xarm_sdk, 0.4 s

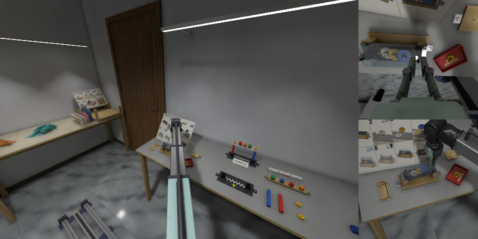R 530 -675 108, 0 0 -100, -100 -8 0, 13. Camera 5 92 771, 49 -77 -40, -84 -54 0
arm.set_servo_cartesian([529.7, -675.1, 108.2, -180.0, 0.0, -85.3])
arm.set_gripper_position(115)

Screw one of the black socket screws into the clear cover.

arm.set_servo_cartesian([529.8, -675.0, 108.2, -179.9, 0.0, -85.5])
arm.set_gripper_position(0)
